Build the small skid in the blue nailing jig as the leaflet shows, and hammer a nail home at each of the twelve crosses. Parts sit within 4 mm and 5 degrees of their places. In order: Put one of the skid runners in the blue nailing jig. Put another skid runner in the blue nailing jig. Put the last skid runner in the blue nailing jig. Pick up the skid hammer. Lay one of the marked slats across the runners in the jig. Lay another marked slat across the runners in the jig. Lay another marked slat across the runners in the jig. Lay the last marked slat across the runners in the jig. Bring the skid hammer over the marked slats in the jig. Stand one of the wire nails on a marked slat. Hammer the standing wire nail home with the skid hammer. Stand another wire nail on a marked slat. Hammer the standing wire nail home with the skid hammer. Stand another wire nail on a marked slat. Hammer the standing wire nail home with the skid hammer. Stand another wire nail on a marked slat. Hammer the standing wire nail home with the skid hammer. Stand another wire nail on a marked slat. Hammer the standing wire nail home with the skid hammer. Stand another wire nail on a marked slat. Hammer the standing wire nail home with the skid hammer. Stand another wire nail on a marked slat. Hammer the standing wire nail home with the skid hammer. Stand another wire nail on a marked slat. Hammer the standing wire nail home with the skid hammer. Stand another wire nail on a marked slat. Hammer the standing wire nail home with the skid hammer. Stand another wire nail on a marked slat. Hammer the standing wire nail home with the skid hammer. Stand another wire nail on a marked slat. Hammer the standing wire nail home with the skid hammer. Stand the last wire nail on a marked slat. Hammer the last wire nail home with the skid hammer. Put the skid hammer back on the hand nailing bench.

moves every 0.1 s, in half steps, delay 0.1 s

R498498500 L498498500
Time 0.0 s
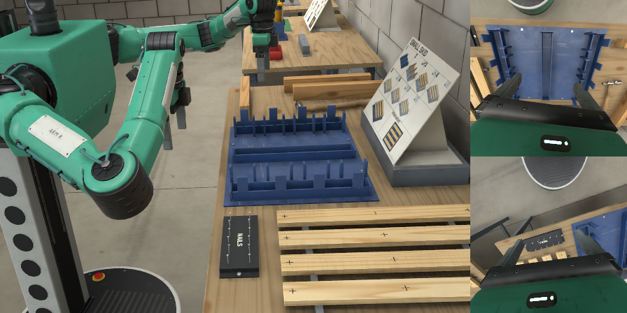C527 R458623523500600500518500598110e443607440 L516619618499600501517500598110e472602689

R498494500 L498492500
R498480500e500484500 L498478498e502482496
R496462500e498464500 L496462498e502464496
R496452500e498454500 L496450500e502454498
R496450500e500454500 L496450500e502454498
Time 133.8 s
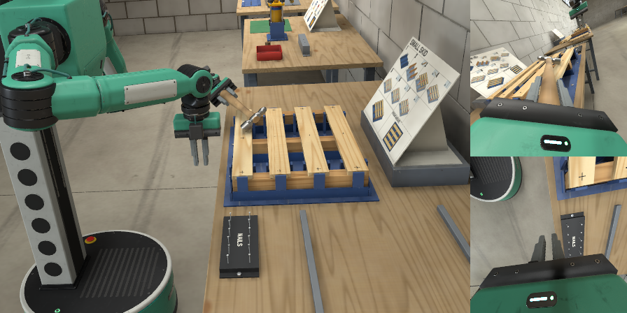C527 R472646532501600500600499498014e397580477 L488659679536498407425559470032e377664748

L486488494513498464500
L484488494513498464500
L484492494513498464500
L484492494513500462500e488506492
L482492494513500462500e488506490
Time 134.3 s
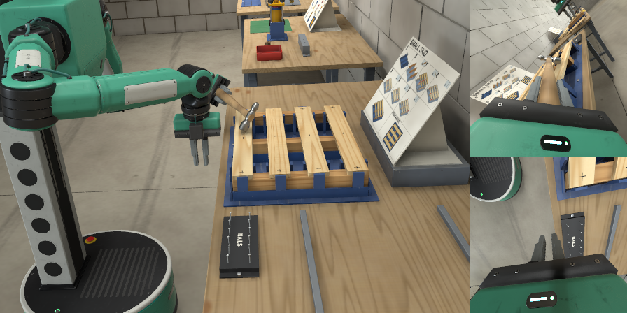C527 R472646532501600500600499498014e397580477 L484657677537498407451584479032e373666745

L482494494513498464500
L482496494511498466500
L484496496511500468500
L486496496511500468500
L486498496511500468500
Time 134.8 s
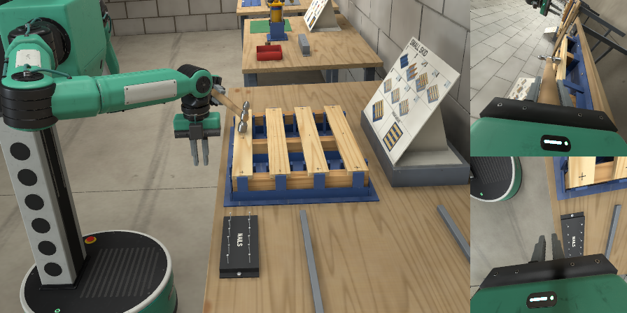C527 R472646532501600500600499498014e397580477 L480656676536498407481598491032e369667742

L486500496509498472500
L486498496507498476500
L492480498
L496462500
L498454502
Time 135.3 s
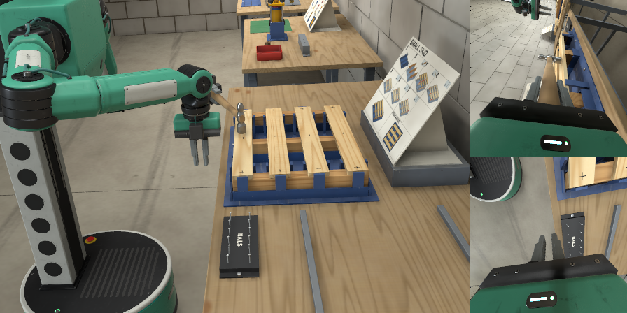C527 R472646532500600500600500498014e397580477 L477655675537500407500600500032e366668740

L498458500492502496500
L498472500
L498486500492500496500
hold
hold
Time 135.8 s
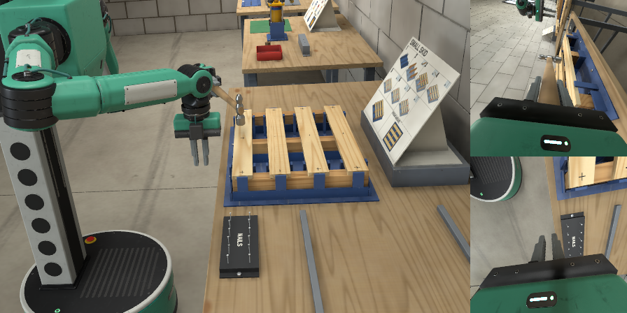C527 R472646532500600500600500498014e397580477 L477648674536499407500600499032e368667743

hold
R500496502 L498494502492500496500
R506496504502500498500
R512494508504500498500e508512504 L498496500
R516494510506500498500e510514504
R522492511508498496500e512516506
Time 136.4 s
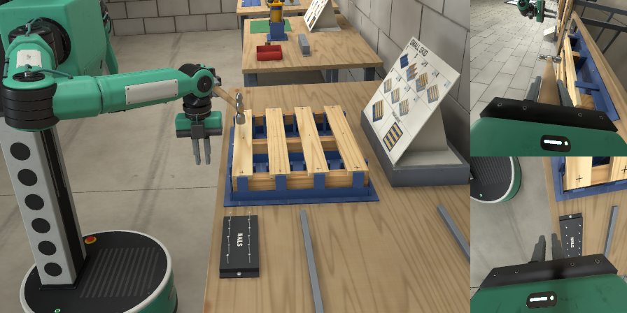C527 R473645533501600502600499497014e397581477 L477648675536498407501600498032e367667742

R528490513510498496500e514516506
R532490515512500496500e516524508
R536488515514500496500e516526508
R536488517516500494500e516532510
R538488517518500494500e514538510
